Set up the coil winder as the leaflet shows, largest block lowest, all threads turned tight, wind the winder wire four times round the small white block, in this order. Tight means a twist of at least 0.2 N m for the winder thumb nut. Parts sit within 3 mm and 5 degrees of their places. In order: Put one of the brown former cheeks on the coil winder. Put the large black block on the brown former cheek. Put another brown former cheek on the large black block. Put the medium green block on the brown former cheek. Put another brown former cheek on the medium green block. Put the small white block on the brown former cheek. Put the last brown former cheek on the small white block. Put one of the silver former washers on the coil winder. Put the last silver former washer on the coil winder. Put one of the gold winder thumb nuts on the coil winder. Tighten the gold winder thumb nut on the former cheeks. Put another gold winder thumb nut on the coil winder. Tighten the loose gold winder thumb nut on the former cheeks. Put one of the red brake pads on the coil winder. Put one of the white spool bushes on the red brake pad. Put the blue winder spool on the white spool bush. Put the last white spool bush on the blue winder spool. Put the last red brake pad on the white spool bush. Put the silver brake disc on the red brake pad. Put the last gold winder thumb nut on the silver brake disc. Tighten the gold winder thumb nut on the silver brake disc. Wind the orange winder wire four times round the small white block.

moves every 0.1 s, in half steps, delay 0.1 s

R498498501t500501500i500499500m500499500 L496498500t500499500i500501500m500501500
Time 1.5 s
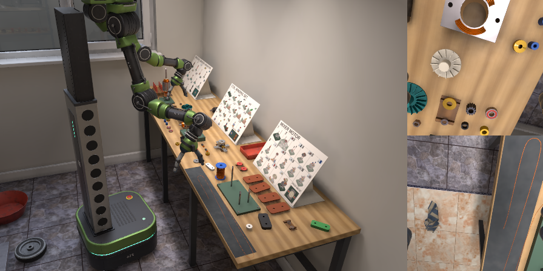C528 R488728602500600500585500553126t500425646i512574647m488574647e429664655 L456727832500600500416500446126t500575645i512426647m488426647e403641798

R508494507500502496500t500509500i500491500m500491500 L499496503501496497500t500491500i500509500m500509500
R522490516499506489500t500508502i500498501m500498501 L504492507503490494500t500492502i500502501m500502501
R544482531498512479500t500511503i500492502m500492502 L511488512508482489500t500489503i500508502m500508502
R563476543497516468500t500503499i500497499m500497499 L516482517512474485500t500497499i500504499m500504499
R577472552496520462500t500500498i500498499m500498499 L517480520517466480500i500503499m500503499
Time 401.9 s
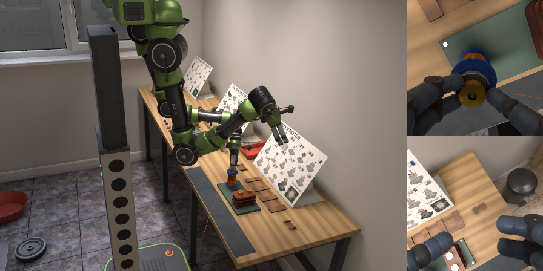C528 R582655542550587502492507401038t500472629i512527631m488527631e490666530 L543733612499600501493501400023t500520644i512480646m488480646e462664634

L501500497499430498500
R500502496
hold
hold
L498502496
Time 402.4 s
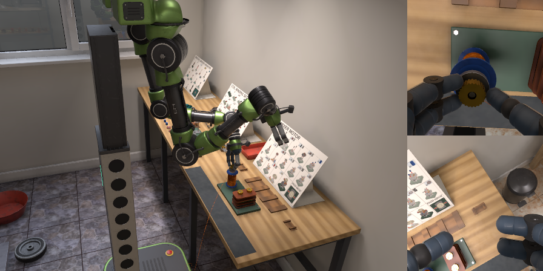C528 R582655542550587502492507401038t500472629i512527631m488527631e490666530 L543733612499600500532500405023t500520644i512480646m488480646e454666635

Lt500499501i500503500m500503500
Li500504500m500504500
Lt500498501i500501500
Lt500497501i500499500m500498500
Lt500498499i500503499m500502499
Lt500490496i500511497m500510497
Lt500482491i500518494m500517494
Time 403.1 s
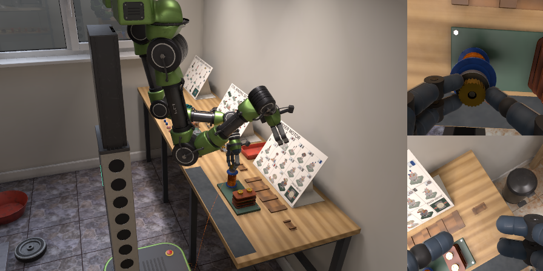C528 R582655542550587502492507401038t500472629i512527631m488527631e490666530 L543733612500600500532500405021t500518645i512480647m488480646e453666635

Lt500480490i500519493m500519493
L499502498500502500500t500480491
L498502496500516500500i500518493
L496502497500532500500
L497502499499546498500
L499502498500552500500
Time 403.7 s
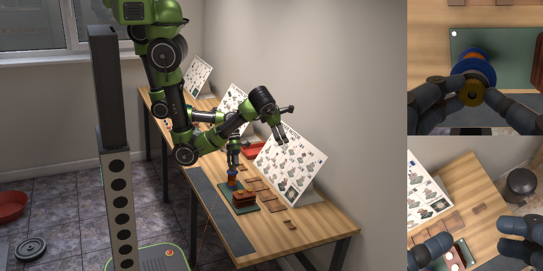C528 R582655542550587502492507401038t500472629i512527631m488527631e490666530 L543733612500600500523500403017t500516644i512482646m488483646e455666635

L501500497500554500500
L501500497500554500500m500514494
L503500496500554500500
L503500496500552500500
L501502497500498500500i500520492m500513495
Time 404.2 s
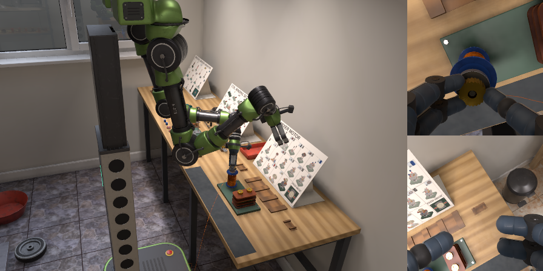C528 R582655542550587502492507401038t500472629i512527631m488527631e490666530 L542733612500600500487500401016t500516644i512481646m488485645e460664634

hold
hold
L503500496
R500502496
hold
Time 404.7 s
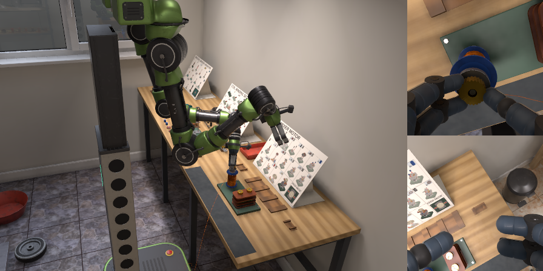C528 R582655542550587502492507401038t500472629i512527631m488527631e490666530 L542733612500600500491500400016t500516644i512481646m488486645e460664634

Rt500497503i500503503m500503503
Rt500484513i500515512m500515512
Rt500467517i500532517m500532517
Rt500462513i500540512m500541512
Rt500470504i500528505m500528505
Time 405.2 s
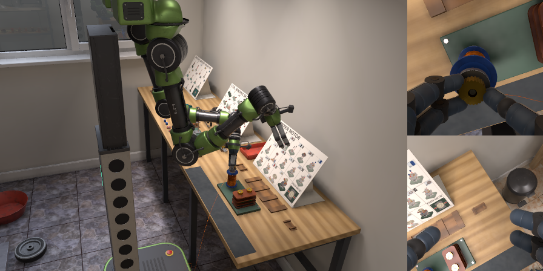C528 R582655542550587502492507401083t500449645i512549646m488549645e490666530 L542733612500600500491500400016t500516644i512481646m488486645e460664634

Li500522491m500511496
Rt500492499i500507499m500507499
hold
Lt500483492i500520492m500510496
Lt500492497i500509497m500505498
Lt500501500i500499500m500499500
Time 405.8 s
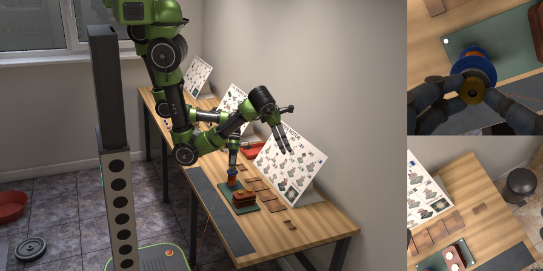C528 R582655542550587502492507401126t500425646i512574647m488574646e490666530 L542733612500600500491500400017t500517644i512480647m488485645e460664634

Lt500502500i500498500m500498500
Lt500503500i500498500m500497500
Lt500503500i500497500m500496500
Lt500503500
L501502497
Lt500501500
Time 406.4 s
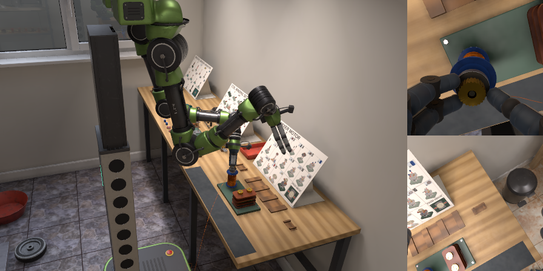C528 R582655542550587502492507401126t500425646i512574647m488574646e490666530 L543733612500600500491500400026t500521644i512476647m488480646e460664634

L501502497
L504500498
L505492497
L504482498
L501474497m500501500
L499472498
L498480496t500501500m500499500
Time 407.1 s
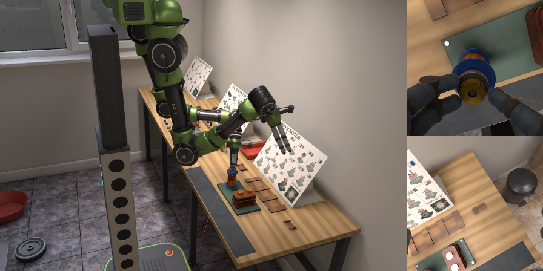C528 R582655542550587502492507401126t500425646i512574647m488574646e490666530 L543730612500600500491500400027t500522644i512476647m488480646e460664634

Lt500502501m500497501
Lt500503501m500496501
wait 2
Lt500502501m500498501
Lt500511504i500491503m500489503
Lt500526505i500474504m500474504
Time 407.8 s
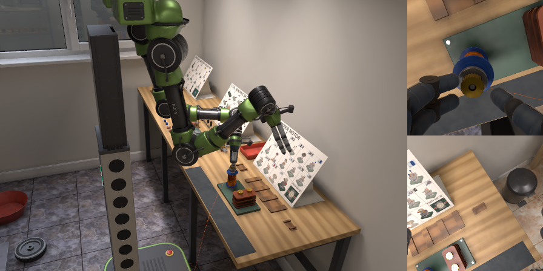C528 R582655542550587502492507401126t500425646i512574647m488574646e490666530 L543728612500600500491500400032t500525645i512476647m488477647e460664634

Lt500541501i500459501m500459501
Lt500540497i500460497m500460497
Li500472495
Lm500486497
hold
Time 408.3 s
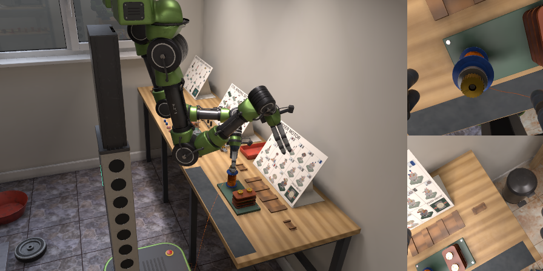C528 R582655542550587502492507401126t500425646i512574647m488574646e490666530 L543728612500600500491500400123t500571647i512431648m488431648e460664634

Lt500502499
R498500492502502499500t500506500i500494500m500493500 L499496498499498498500t500495499i500506500m500506499
R495494482502508499500t500512500i500488500m500487500 L501482497498492496500t500489500i500513501m500513500
R492488463504516500500i500488500m500488500 L502464495497484495500t500489500i500512500
R485482433506526499500t500510500i500489500m500489500 L503444492494474492500t500489500i500511500m500511500
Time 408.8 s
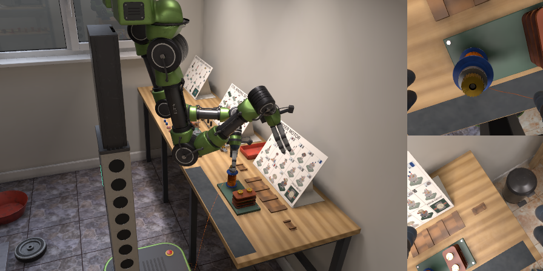C528 R582655541550587502490507401115t500433646i512565647m488565647e489666530 L544726612501600499493500400115t500567646i512435647m488435647e460664634

R478478403508534498500t500510500i500489500m500488500 L505428488493466490500t500489499i500510499m500511499
R475478380510538497500t500511500i500489500m500488500 L508420485492458489500t500489500i500511500m500511500
R471480368510538497500t500510500i500489500m500488500 L509418482493456486500t500489500i500511500m500511500
R471484364509536495500t500510500i500489500m500488500 L510418481493454486500t500488500i500512500m500512500
R470486362507536496500t500510500i500489500m500488500 L509420479494456485500t500489500i500512500m500512500
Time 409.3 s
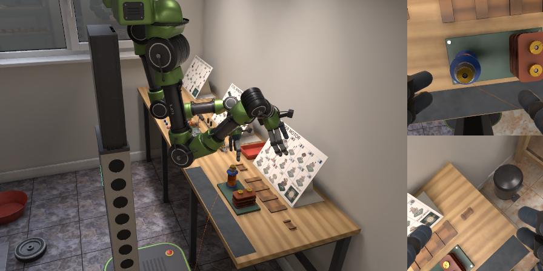C528 R577650521551586495468514406084t500448646i512549647m488548647e488666527 L545711610509599496518494402083t500551646i512451647m488451647e453666635

R472486361507536496500t500510500i500489500m500489500 L510422481494454485500t500489500i500512500m500512500
R472488361507536496500t500510500i500495500m500495500 L509426479496456484500t500488500i500512500m500512500
R472488361506534495500t500504500i500495500m500496500 L509430479496454484500t500499500i500501500m500501500
R470490362506534495500t500505500i500496500 L509434479498456483500t500492499i500506499m500506499
R470492362504534495500t500503499m500497499 L509440479498454483500t500495500i500505500m500505500
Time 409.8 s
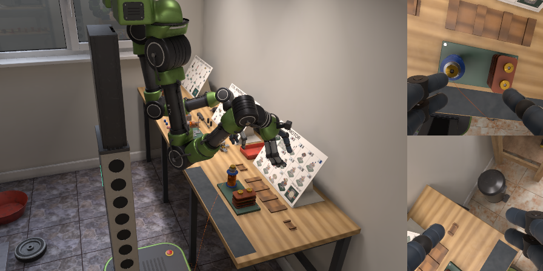C528 R572647493552585488447521418060t500460646i512538647m488537647e487666521 L548696606521598497547487413057t500538646i512464647m488464647e447667635

R470494360504536495500t500501500i500499500m500499500 L509446479500456482500t500491498i500507499m500507499
R472496361506538495500t500501500i500499500 L509458482501458484500t500499500i500501500m500501500
R471500364505538493500t500501500 L505472484502462486500t500500501i500501500m500501500
R473502372505538493500 L505486488501470488500t500501501
R475508389503536494500 L502496490502478490500
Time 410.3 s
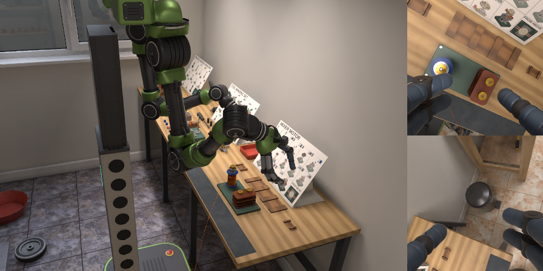C528 R566645466551583479429527434056t500463646i512536647m488536647e488664513 L550686603531595504569481430046t500532646i512469646m488469646e444667634

R482510419503530494500
R489512449502524495500
hold
hold
hold
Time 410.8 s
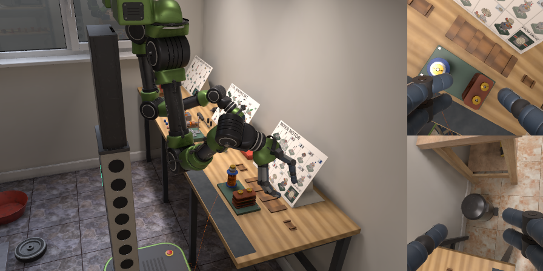C528 R563647453550582472420531448055t500463646i512536647m488536647e487664511 L550686603534594507573479435045t500532646i512470646m488470646e443667634

hold
hold
hold
R497506495 L498504496
hold
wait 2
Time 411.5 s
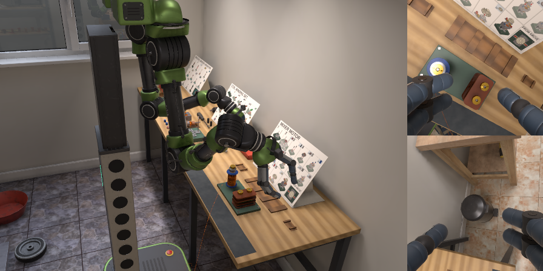C528 R563647452550582471420530449055t500463646i512536647m488536647e487664511 L550686603534594507573479435045t500532646i512470646m488470646e443667634

hold
B494502500
L498502496 B481508500
B467514500
R485496497 B457517500
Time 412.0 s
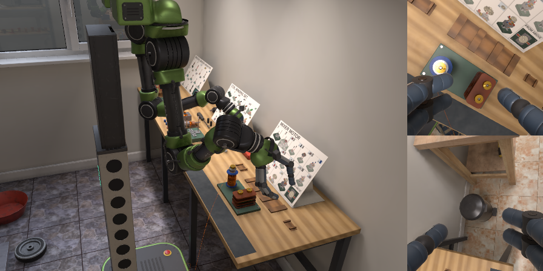C528 R560648453549582471420530449055t500463646i512536647m488536647e483664511 L547687603533594507573479435045t500532646i512470646m488470646e439667634

B456517500
L494500505500498500500 B463513499
L508504507 B478508499
hold
hold
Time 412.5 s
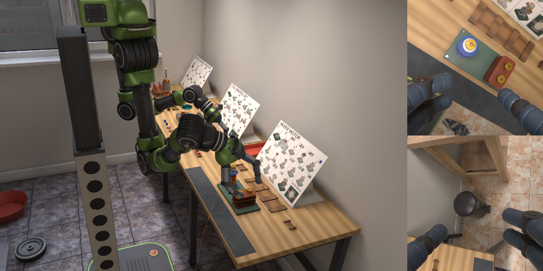C528 R536647451550581471420531449055t500463646i512536647m488536647e462664513 L524686602534594508573479435045t500532646i512470646m488470646e417667635

hold
hold
hold
hold
hold
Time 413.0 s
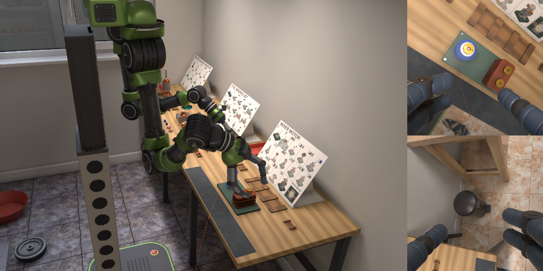C528 R540648453549582471420530449055t500463646i512536647m488536647e463665513 L527687603533594508574479436045t500532646i512470646m488470646e418667636

hold
hold
hold
hold
hold
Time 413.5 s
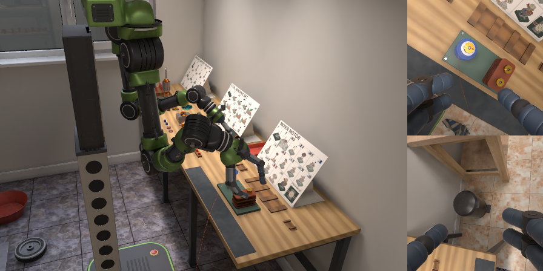C528 R540648453549582471420530449055t500463646i512536647m488536647e462664513 L527687603533594508574479436045t500532646i512470646m488470646e418667636

hold
R494500501 L496500500
R498508501e502510499 L498508501e502510499
R501520502e502522499 L501520502e502522499
R499534503e502536499 L499536503e502538499
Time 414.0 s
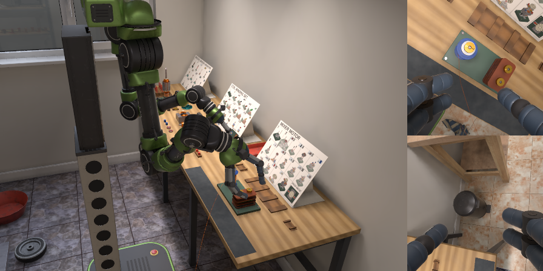C528 R539648452550582471420531449055t500463646i512536647m488536647e462665514 L527687603534594508574479436045t500532646i512470646m488470646e418668636

R496546502e500548500 L498548501e500548500
R496558502e497556504 L496560502e498554501
R496566500e497558506 L496566500e496556502
R496562502e496558505 L496564502e498556501
R496558502e499556503 L496558502e500556500
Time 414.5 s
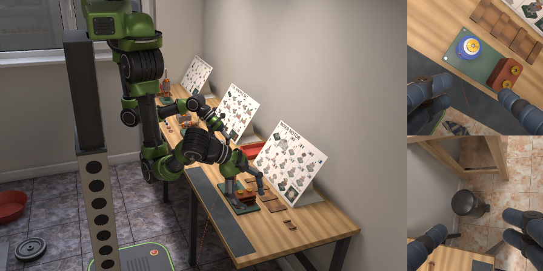C528 R540659453550582471420531449055t500463646i512536647m488536647e462674514 L527698603533594508574479436045t500532646i512470646m488470646e417677636

R496554502e500556500 L498554501e500556500
R498554501e500556500 L498554501e500556500
R498552501e502556499 L498552501e500556500
R496552502e502556499 L498554501e500556500
R496554502e500556500 L496554502e500556500
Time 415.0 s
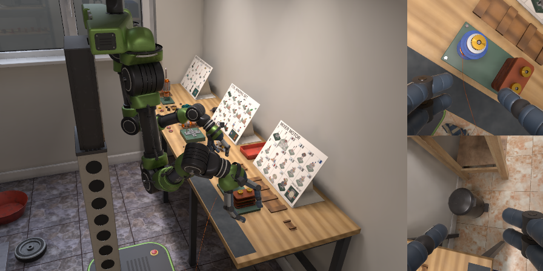C528 R540671453550582471420531449055t500463646i512536647m488536647e462685515 L527710603533594508574479436045t500532646i512470646m488470646e417688636

R496552502e502556499 L496554502e500556500
R496554502e502556499 L496554502e500556500
R498552501e501556497 L498554501e502556499
R498552501e502556499 L498554501e502556499
R497554499e500556500 L498554501e502556499
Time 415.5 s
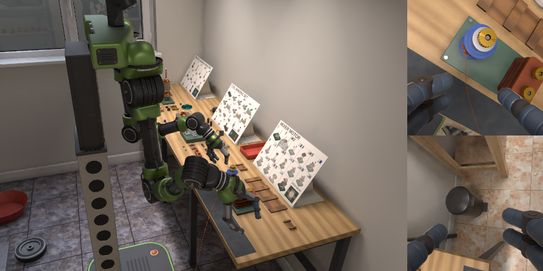C528 R540682453550582471420531449055t500463646i512536647m488536647e462697514 L527721603533594508574479436045t500532646i512470646m488470646e417699636

R496554500e500556500 L498554501e500556500
R496556502e498556501 L498556501e500556500
R496552502e500556500 L496554502e500556500
R496552502e502556499 L496552502e500556500
R498546501e503554494 L496546502e502556499
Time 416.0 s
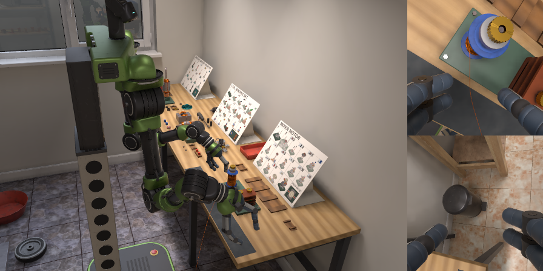C528 R540693453550582471420531449055t500463646i512536647m488536647e462708514 L527733603533594508574479436045t500532646i512470646m488470646e417711636

R498536501e505548493 L498536501e505552497
R498522501e505534493 L498524501e505536497
R496510502
hold
hold
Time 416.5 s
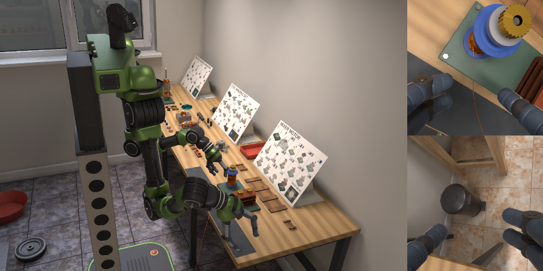C528 R540699453550582471420530449055t500463646i512536647m488536647e463717513 L527739603533594508574479436045t500532646i512470646m488470646e418720636

hold
hold
L502520499
L504538500
L509558500
L512564501
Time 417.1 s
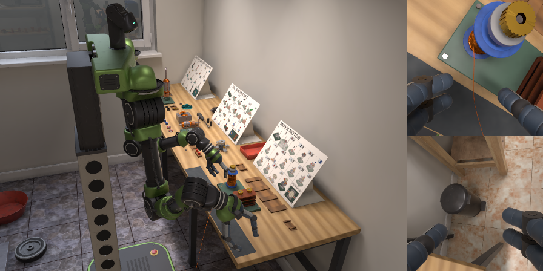C528 R540700453550582471420531449055t500463646i512536647m488536647e463717513 L527741603533594508574479436045t500532646i512470646m488470646e417720636

L513562502
L511554503
L511546503
L511542503
L512538505
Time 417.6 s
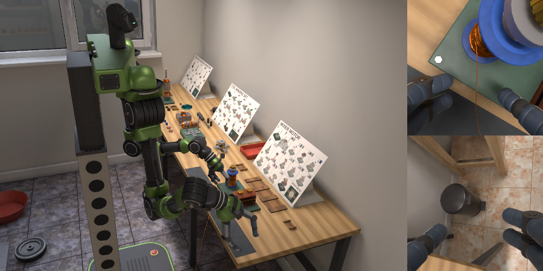C528 R540700453550582471420530449055t500463646i512536647m488536647e463717513 L530753603533594508574479436045t500532646i512470646m488470646e417720636

L512534505
L506524503
hold
hold
Lt500495500i500504500m500504500
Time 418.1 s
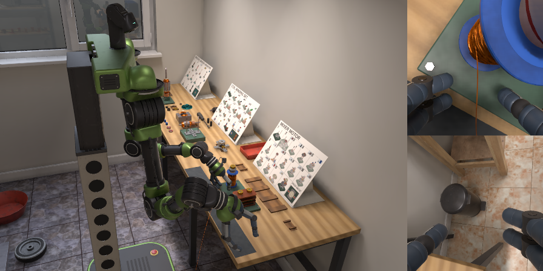C528 R540700453550582471420530449055t500463646i512536647m488536647e463717513 L532759604533594508574479436045t500532646i512470646m488470646e418720636

hold
Lt500495500i500504500m500505500
Lt500495500i500504500m500504500
Lt500495500i500504500m500504500
Lt500495500i500504500m500504500
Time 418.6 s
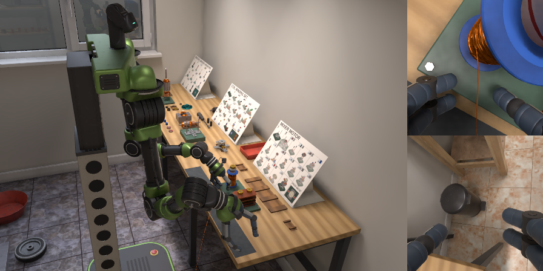C528 R540700453550582471420531449055t500463646i512536647m488536647e463717513 L532759604533594508574479436035t500526646i512474646m488474646e418720636

Lt500495500i500504500m500504500
Lt500495500i500504500m500504500
Lt500495500i500504500m500504500
Lt500495500i500504500m500504500
Lt500495500i500504500m500504500
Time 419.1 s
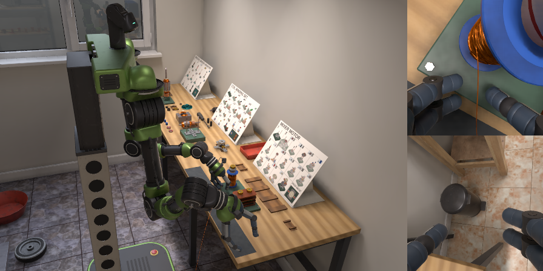C528 R540700453550582471420531449055t500463646i512536647m488536647e463717513 L532759604533594508574479436022t500518646i512480646m488480646e418720636

Lt500495500i500504500m500504500
Lt500495500i500504500m500504500
Lt500495500i500504500m500504500
Lt500495500i500504500m500504500
Lt500495500i500504500m500504500
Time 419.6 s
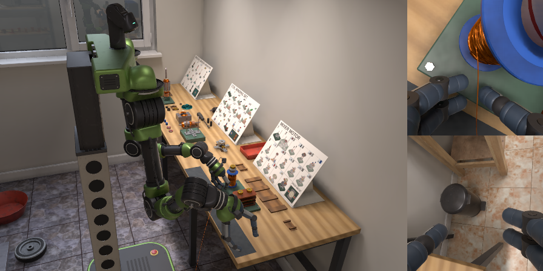C528 R540700453550582471420531449055t500463646i512536647m488536647e463717513 L532759604533594508574479436009t500511646i512485646m488486646e418720636

Lt500495500i500504500m500504500
Lt500497500i500504500m500504500
Li500504500m500504500
Li500504500m500504500
Li500504500m500505500
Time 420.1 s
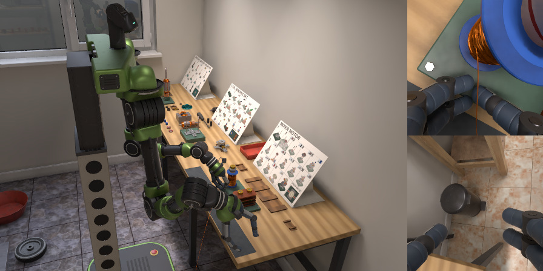C528 R540700453550582471420531449055t500463646i512536647m488536647e463717513 L532759604533594508574479436000t500505646i512491646m488491646e418720636

Lt500499499i500501500m500501500
Lt500493497i500504498m500504498
Lt500486492i500510495m500509495
Lt500480488i500515492m500515492
Lt500486492i500511495m500511495
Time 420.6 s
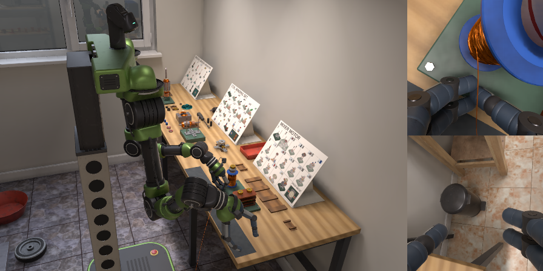C528 R540700453550582471420531449055t500463646i512536647m488536647e463717513 L532759604533594508574479436000t500502644i512495646m488495646e418720636

L498498501t500494497i500505498m500505498
L497496504t500501501i500499501m500499501
L498494505t500502501i500498501
Lm500499500
hold
hold
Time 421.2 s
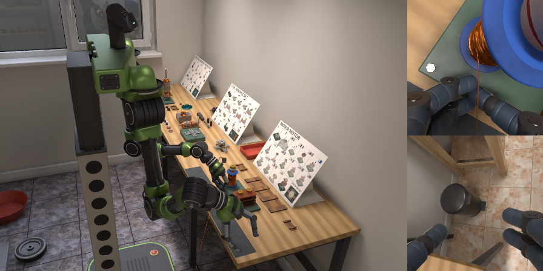C528 R540700453550582471420531449055t500463646i512536647m488536647e463717513 L532759604533594508574479436000t500503644i512494646m488494646e418720636

hold
L498498492491502496500i500501500
L500498482482504491500m500501500
L499496469472504485500
L500490462465504480500t500499500
L500484457460504476500
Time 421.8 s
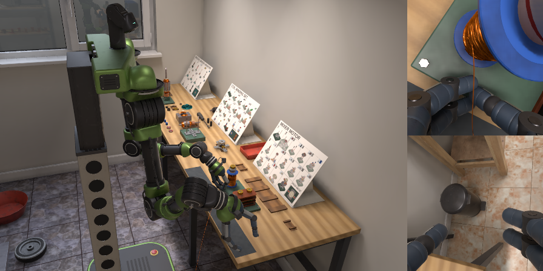C528 R540700453550582471420530449055t500463646i512536647m488536647e463717513 L532759602537593500572472436000t500503644i512494646m488494646e416720636

L499476460458504472500
L498468462458502472500t500490496i500507497m500507497
L495464464457502473500t500483490i500513493m500513493
L492456459457504475500t500480488i500516492m500516492
L487450455458508477500
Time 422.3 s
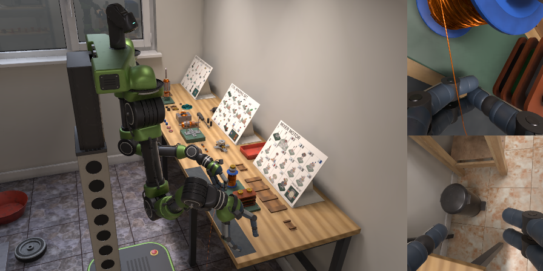C528 R540700453550582471420531449055t500463646i512536647m488536647e463717513 L533754593552582474563443447000t500500644i512495646m488495646e409720638

L488438447464514474500
L489428445470516468500
L492418446475516461500
L495412453478512457500
L500408466480504454500
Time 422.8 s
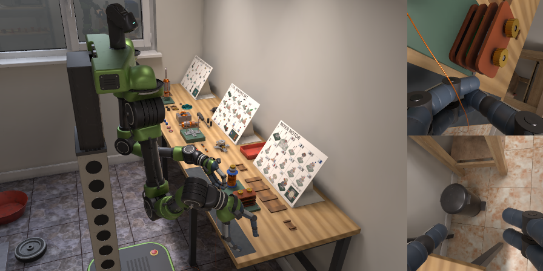C528 R540700453550582471420530449055t500463646i512536647m488536647e463717513 L531741582562562452545421458000t500498642i512496645m488496645e405720639

L505408479481498456500
L511414487481496456500
L517422489479498457500
L518428484479504457500
L518432479479510457500
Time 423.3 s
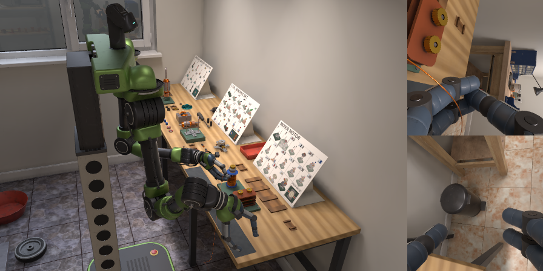C528 R540700453550582471420531449055t500463646i512536647m488536647e463717513 L533723576576533445519407469000t500498642i512496645m488496645e405720640

L515432476481514456500
L511430478479514457500
L508424480479514457500
L505420484478512457500
L502422487480512463500
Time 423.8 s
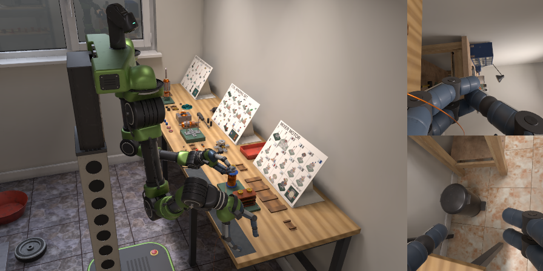C528 R540700453550582471420530449055t500463646i512536647m488536647e463717513 L537709571577502436488402483000t500498642i512496645m488496645e414720637

L503430492482510471500
L500450496490506481500
hold
hold
hold
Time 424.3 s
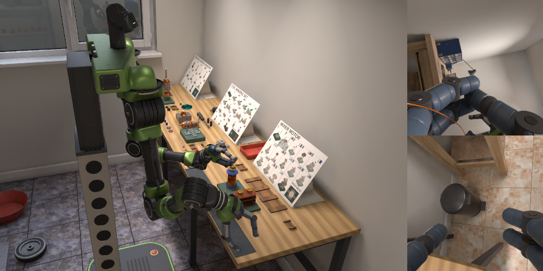C528 R540700453550582471420530449055t500463646i512536647m488536647e463717513 L537696569571481433469405494000t500498642i512496645m488496645e421719635

hold
hold
hold
hold
hold
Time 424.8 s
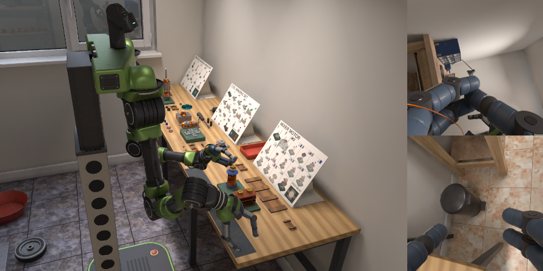C528 R540700453550582471420530449055t500463646i512536647m488536647e463717513 L537696569571480432468405494000t500498642i512496645m488496645e421719635

hold
hold
hold
hold
hold
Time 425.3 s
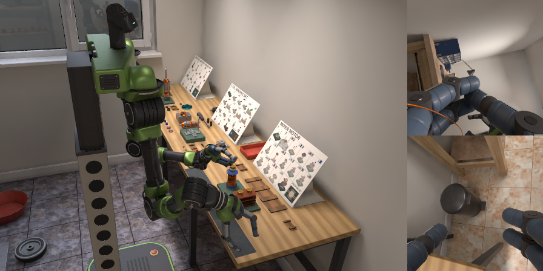C528 R540700453550582471420531449055t500463646i512536647m488536647e463717513 L537696569571480432468405494000t500498642i512496645m488496645e421719635

hold
hold
hold
hold
hold
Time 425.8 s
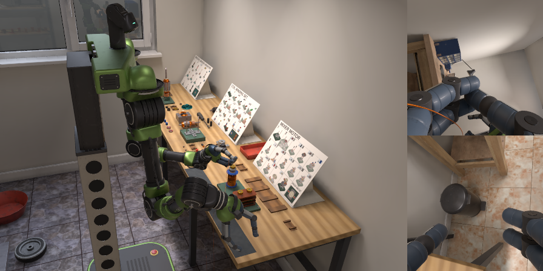C528 R540700453550582471420531449055t500463646i512536647m488536647e463717513 L537696569571480432468405494000t500498642i512496645m488496645e421719635

L497476499495504494500
L497452495491506487500
L497422490486510478500
L495402487482512471500
L493388483482514466500
